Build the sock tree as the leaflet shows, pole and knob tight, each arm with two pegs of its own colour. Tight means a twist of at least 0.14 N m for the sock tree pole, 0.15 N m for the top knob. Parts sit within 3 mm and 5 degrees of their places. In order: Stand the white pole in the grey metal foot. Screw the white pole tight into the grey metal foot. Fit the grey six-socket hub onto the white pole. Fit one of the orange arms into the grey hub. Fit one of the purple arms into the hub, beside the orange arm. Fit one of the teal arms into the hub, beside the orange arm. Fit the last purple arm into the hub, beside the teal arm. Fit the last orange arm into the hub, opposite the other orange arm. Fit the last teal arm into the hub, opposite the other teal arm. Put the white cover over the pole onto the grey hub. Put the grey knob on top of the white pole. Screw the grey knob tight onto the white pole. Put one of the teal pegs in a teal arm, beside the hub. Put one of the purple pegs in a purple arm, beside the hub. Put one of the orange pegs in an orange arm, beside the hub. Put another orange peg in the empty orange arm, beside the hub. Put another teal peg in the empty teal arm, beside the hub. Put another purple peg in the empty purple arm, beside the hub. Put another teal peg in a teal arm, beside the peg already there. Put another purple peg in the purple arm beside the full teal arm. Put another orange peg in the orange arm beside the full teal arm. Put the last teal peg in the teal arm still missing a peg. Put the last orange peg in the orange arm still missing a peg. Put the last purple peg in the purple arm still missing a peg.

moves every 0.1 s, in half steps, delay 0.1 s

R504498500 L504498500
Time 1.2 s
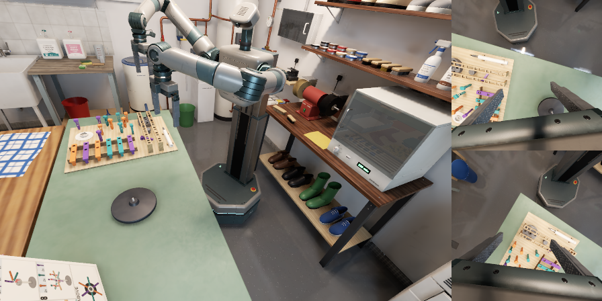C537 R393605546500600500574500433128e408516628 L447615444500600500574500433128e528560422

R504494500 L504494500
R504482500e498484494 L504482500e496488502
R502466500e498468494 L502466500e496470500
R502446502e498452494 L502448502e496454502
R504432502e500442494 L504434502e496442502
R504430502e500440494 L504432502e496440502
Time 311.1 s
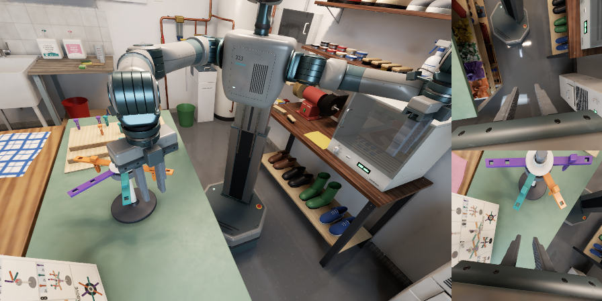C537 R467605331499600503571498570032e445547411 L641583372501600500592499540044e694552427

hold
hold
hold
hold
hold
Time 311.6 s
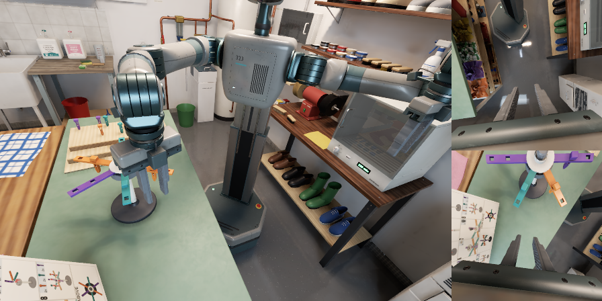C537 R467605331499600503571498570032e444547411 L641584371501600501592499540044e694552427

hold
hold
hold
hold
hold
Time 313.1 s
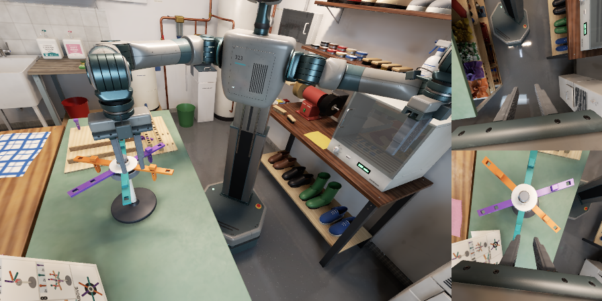C537 R440605358500600501590499543035e405552438 L640583371501600501592499540044e694552427

R376516634502538500500e398518629
R376524634502538498500e408516635
R376530632502540498500e418514638
R378536632502540498500
R378540630502538500500
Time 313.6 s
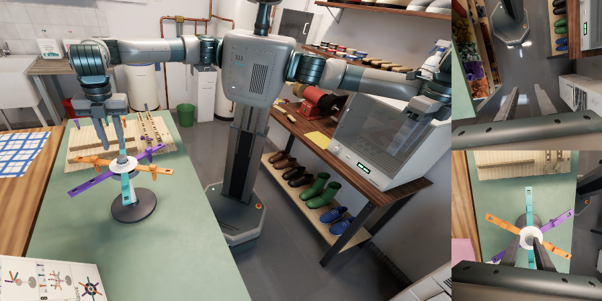C537 R416609384501600501599499517035e386555466 L641584371501600501592499540044e694552427

R380542630500538500500
R380544628500538500500
R380544628500538500500
R380544628500538500500
R380544628502538500500e484504631
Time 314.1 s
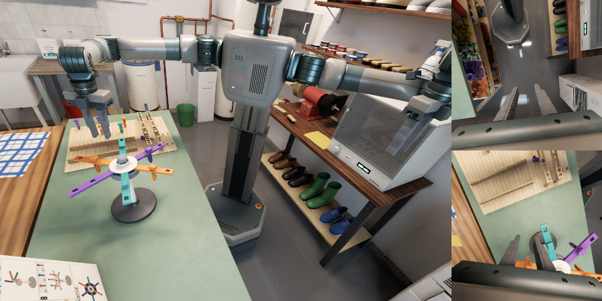C537 R392618409501600500600499490035e377559496 L641583371501600501592499540044e694552426

R382544627502538500500e490494628
R382542627500538502500
R382542625500538502500
R382542625500538502500
R380544626500538500500
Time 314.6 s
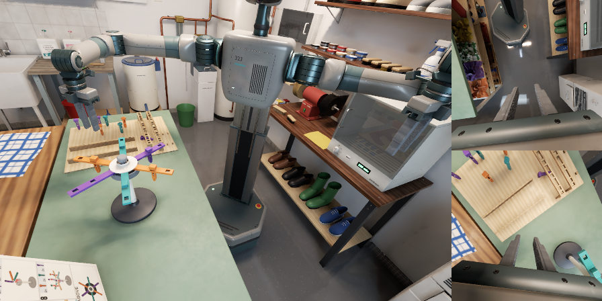C537 R365628437501600500592499462035e376559521 L640583371501600501592499540044e693552426

R380544628500538500500
R380544628500538502500
R382542627500538502500
R382542627500538502500
R382542625500538502500
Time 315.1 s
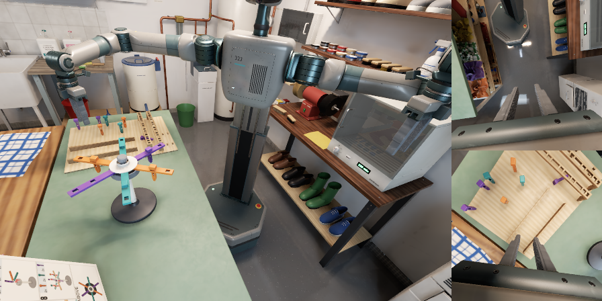C537 R343637459502600500581499441035e379558537 L640583371501600501592499540044e693552426

R382542625500538504500
R382544625500538504500
R382544625500538504500
R384544623500538502500
R389544617500536502500
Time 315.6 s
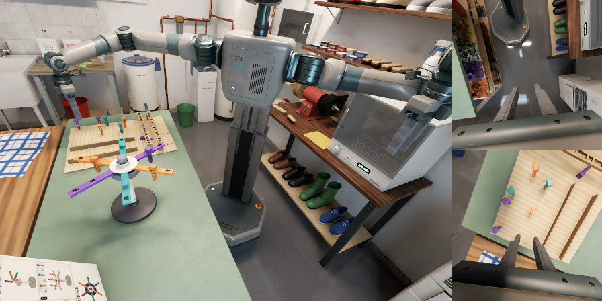C537 R319646484501600500562499422035e379558540 L640583371501600501592499540044e693552426

R413546595500530502500e491518460
R440546566502522504500
R469532535
hold
R498504504500502502500
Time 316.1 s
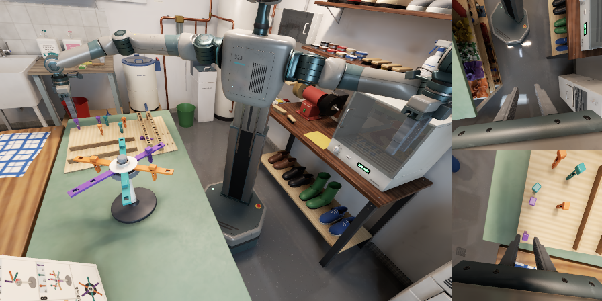C537 R305654500501600500548500412035e378562534 L640583371501600501592499540044e693552426

hold
hold
hold
hold
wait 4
R502514498500510500500
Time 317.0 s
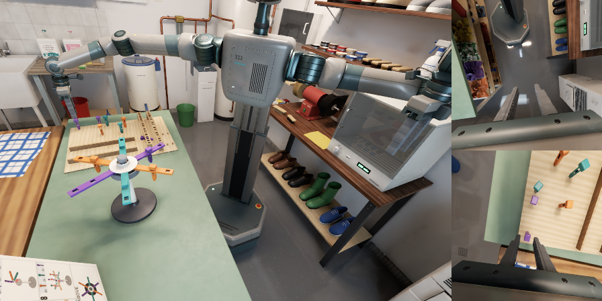C537 R304655500500600500548500412035e378562534 L640583371501600501592499540044e693552426

R500528496500518500500
R500540496
R500540498500510500500
R502530500
hold
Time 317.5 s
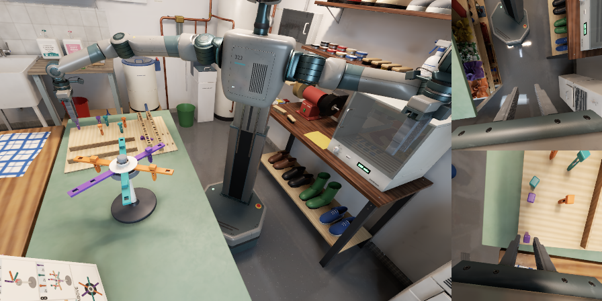C537 R304661499500600500540500409035e378565530 L640583371501600501592499540044e693552426

hold
R502498502500500500474
hold
hold
hold
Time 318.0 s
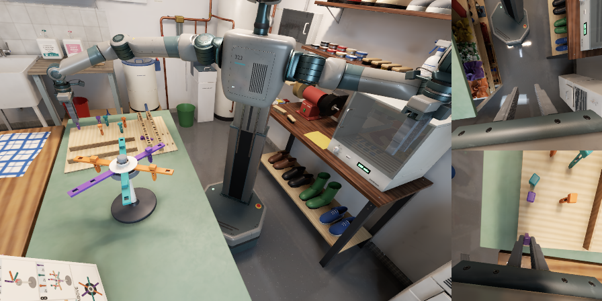C537 R304662499501600500540500408017e378566530 L640583371501600501592499540044e694552426

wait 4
R504496500
R506496498
hold
hold
hold
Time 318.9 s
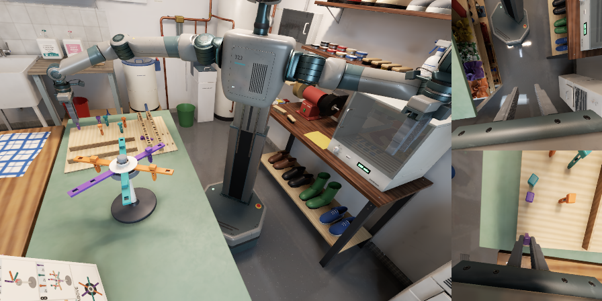C537 R305662499501600500540500408017e378565530 L640583371501600501592499540044e693552426

R502470502
R502440502
R502402502
R510380494500498500500
R535390461500494500500
R564414422500490500500
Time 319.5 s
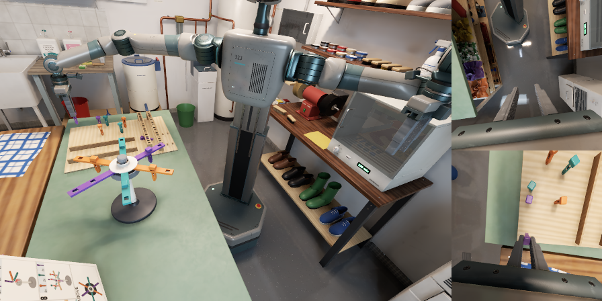C537 R306645497500600500541500409017e379559537 L640583371501600501592499540044e694552426

R587436389500488500500
R596444373500486500500
R600446369500486498500
R602446367500486498500
R602448369500486498500
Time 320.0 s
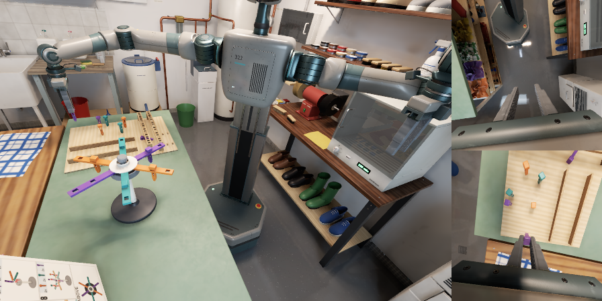C537 R322635476499600500548501412017e379557537 L640583371501600501592499540044e693552426

R602446369500486498500
R602448369498486498500e488500434 Le500502498
R602448369498486498500e488500426
R602448369500486498500e487496412
R602446369500486500500
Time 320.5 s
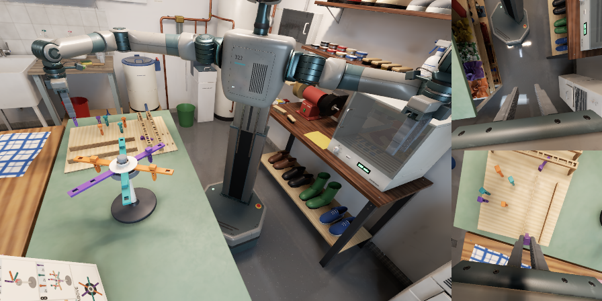C537 R342625449500600500556500417017e376557525 L640583371501600501592499540044e693552426

R602446369500484500500
R600446369500484500500
R600448369500484498500
R600448369500486498500
R600448369500486500500e512484372
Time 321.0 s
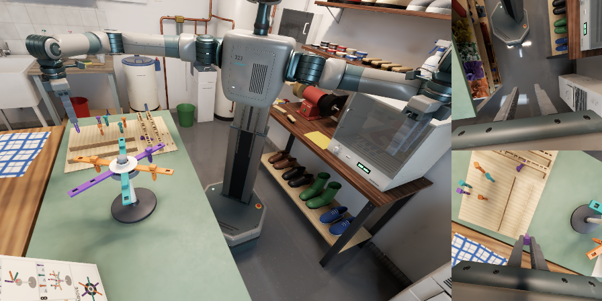C537 R362614422500600500565500424017e376556503 L640583371501600501592499540044e693552426

R602450369498486500500
R602452369498486500500
R604458369498486500500
R602468367500486500500
R604474365498486500500
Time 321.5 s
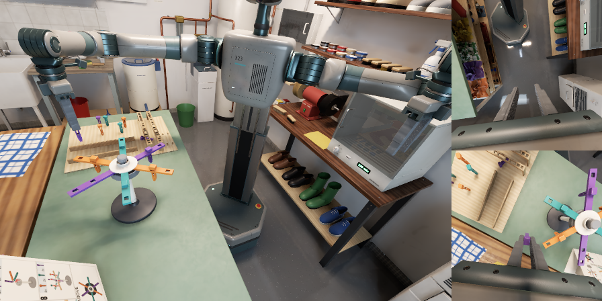C537 R382605395500600500572500430017e382553476 L641583371501600501592499540044e693552426

R604484365498486500500e566486354
R604490365498486500500e574484360 Le500496498
R602496369498486500500
R596498375498486500500
R577512402498488502500
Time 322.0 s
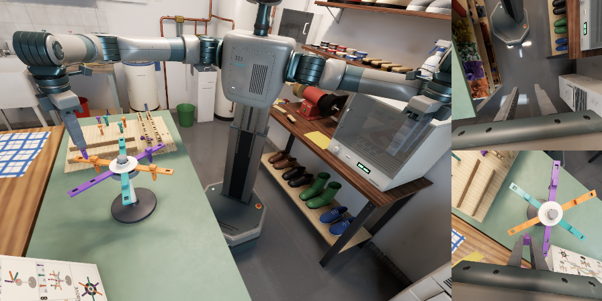C537 R405603365501600501579500439017e396550448 L641583371501600501592499540044e694552426

R552524432
R527524465498496502500
R510514488498498500500
hold
hold
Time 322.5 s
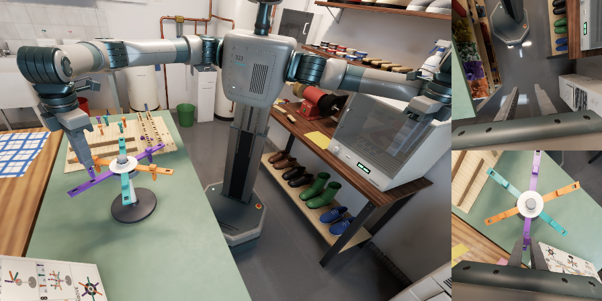C537 R412606356500600500581500442017e403552440 L641584371501600501592499540044e694552427

hold
hold
hold
R498500504
R494500506
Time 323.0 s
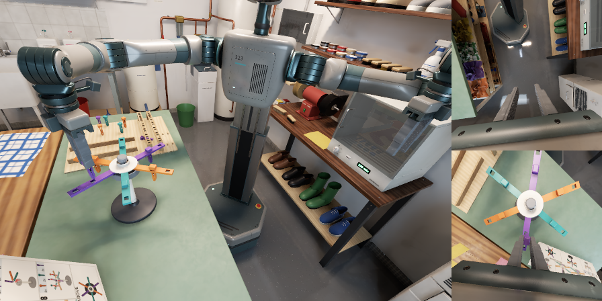C537 R412606355500600500581500442017e403552440 L641584371501600501592499540044e694552427

hold
hold
hold
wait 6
R498508504
R496516502
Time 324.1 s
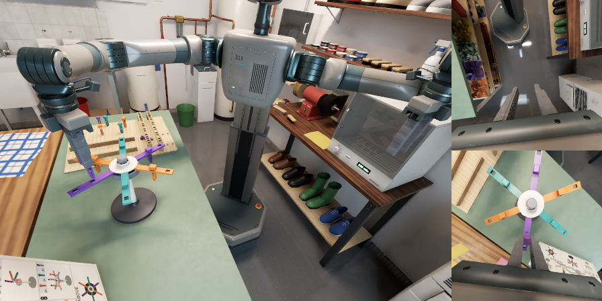C537 R411606356500600500581500442017e403552440 L641584371501600501592499540044e694552427

R496522502
R496520502
R498514504
hold
hold
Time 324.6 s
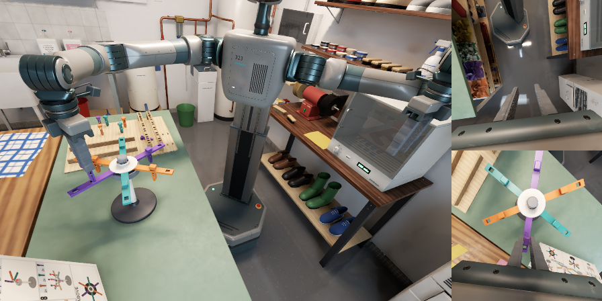C537 R411610356500600500581500442017e402554440 L641584371501600501592499540044e694552427

hold
R498510502
R498522502
R498534502
R500538504
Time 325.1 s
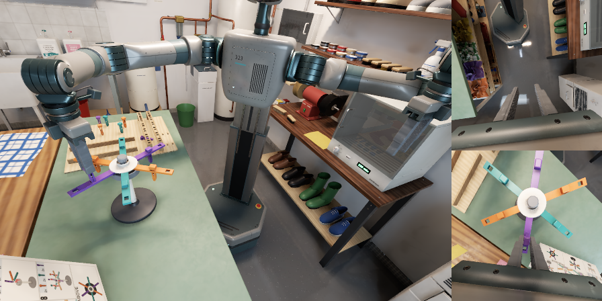C537 R411613356500600500581500442017e402556440 L641584371501600501592499540044e694552427

R500540504
R500538504e504518496
R500538504e504516498
R500534504e504514498
R500524504
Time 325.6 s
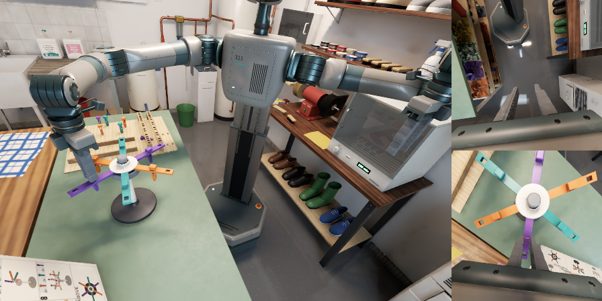C537 R411621356500600500581500442017e402559441 L641584371501600501592499540044e694552427

hold
hold
hold
hold
R500500504500500500515
hold
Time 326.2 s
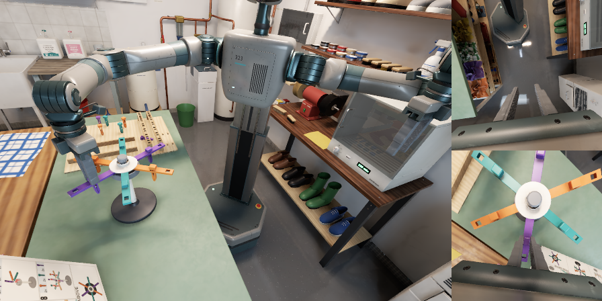C537 R411623356500600500581500442031e402560441 L641584371501600501592499540044e694552427

hold
R498498504
R498482504
R498454504
R491434524500498500500
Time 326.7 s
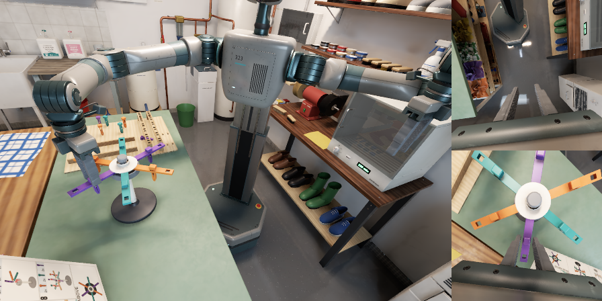C537 R411620356500600500581500442032e402559441 L641584371501600501592499540044e694552427

R480432563500496500500
R465448607500494500500
R452470643500492500500e416494623
R445492664500492498500e414502641
R443508672502490498500e420508654
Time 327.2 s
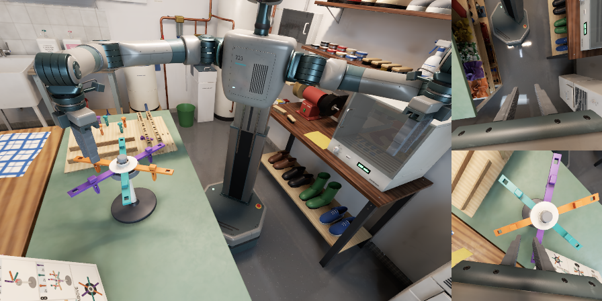C537 R404612375499600499584500445032e389556459 L641584371501600501592499540044e694552426

R447522674502492498503e431510660
R449530672502490498500
R449540670502492498500
R449548668502490498500
R447554668502492498500
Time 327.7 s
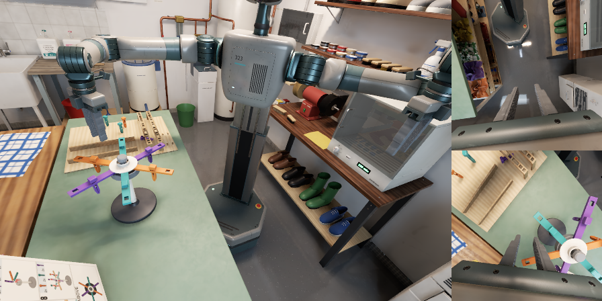C537 R394618408500600499587500450035e377559492 L641584371501600501592499540044e694552426

R449558666502492498500
R449558666502492500500
R449556664502490500500
R449556664500490500500
R449556664500492500500
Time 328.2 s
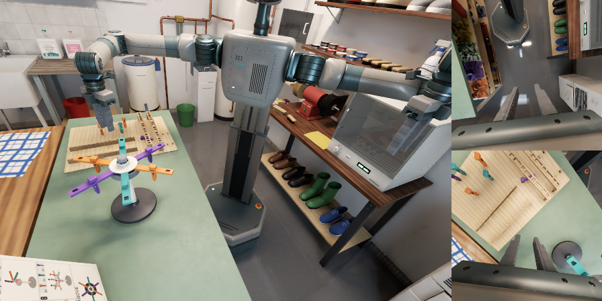C537 R382631444500600499590500457035e377559526 L640583371501600501592499540044e693552426

R451556663500492500500
R451556663502492500500
R451556661502490500500
R451556661500490500500e550460621
R451556661500492500500e553462613
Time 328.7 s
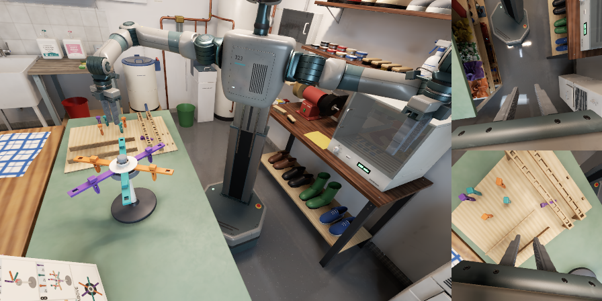C537 R372643477500600500593500463035e385552554 L640583371501600501592499540044e693552426

R451556659500492500500e553466599
R458556637500492500500e542472573
R469556603e527484545
R482546563
R491530530
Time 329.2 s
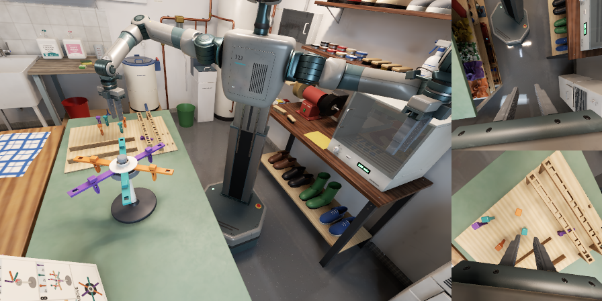C537 R365653498500600500594499466035e392547569 L640583371501600501592499540044e693552426

hold
hold
hold
hold
hold
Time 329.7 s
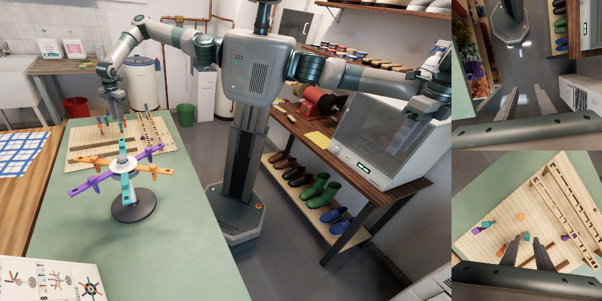C537 R365655500500600500594500466035e393547569 L640583371501600501592499540044e693552426

hold
R502498500
hold
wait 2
R502514502
R502530502
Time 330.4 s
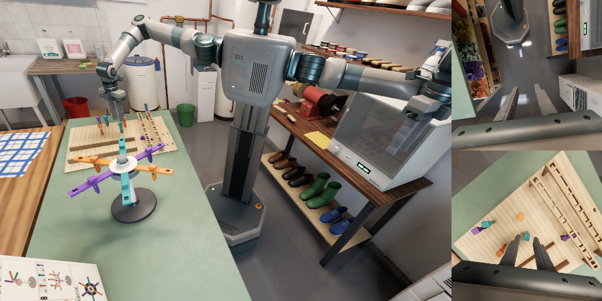C537 R365655500500600500594500466035e392547569 L640583371501600501592499540044e693552426

R502540502
R502540502
R502528500
hold
hold
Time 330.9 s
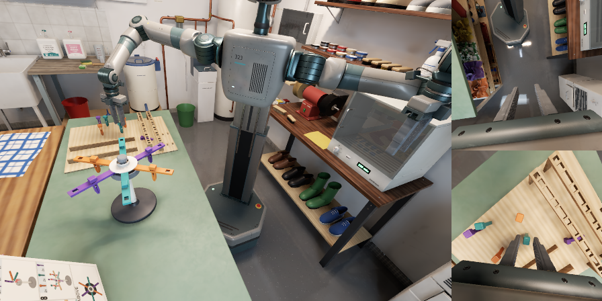C537 R365662499500600500594500466035e390548566 L640583371501600501592499540044e693552426

R500498502500502500474
R500498502
hold
hold
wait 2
R502472502
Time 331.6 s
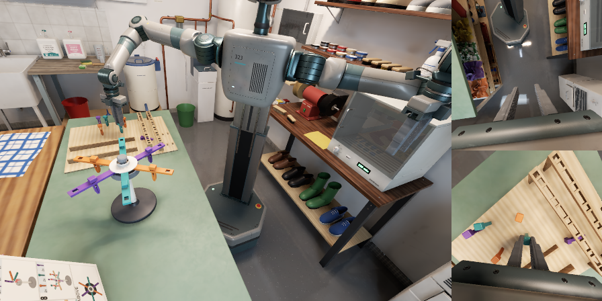C537 R365662499500600500594500466017e390548566 L640583371501600501592499540044e693552426

R502444502
R500406502
R506386496500498500500
R521390465500490500500e510498516
R540406429500480500500
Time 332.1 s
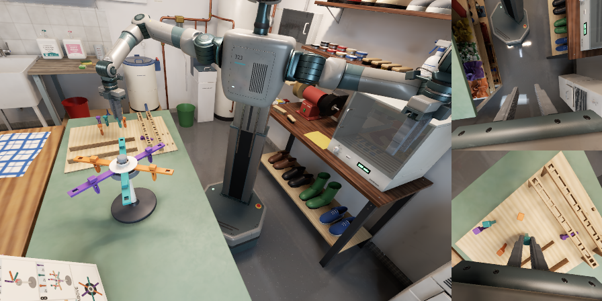C537 R365646498500600500594500467017e394545571 L640583371501600501592499540044e693552426

R557424394502472500500
R564434374502468498500
R570436366500466498500
R572438366500466498500
R574436368498466500500
